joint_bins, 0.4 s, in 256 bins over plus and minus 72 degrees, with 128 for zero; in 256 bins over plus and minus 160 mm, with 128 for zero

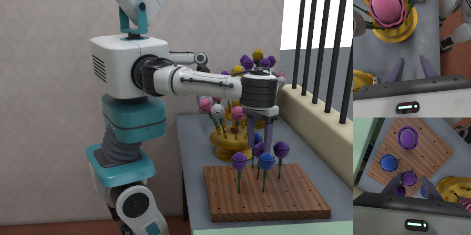R joints 93 65 -100 117 -94 84 49, 396 -299 168, 0 -3 -100, -5 100 -3, 70. L joints 68 47 -73 88 98 -80 -69, 477 180 142, -10 -40 -91, -96 27 -1, 54. Torso joints 376. Base. Camera -320 -1118 704, 40 84 -36, 89 -45 -3

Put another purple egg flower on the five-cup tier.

129 129 129 129 129 130 128 139 128 128 128 128 128 128 128 108 128 128 128 128
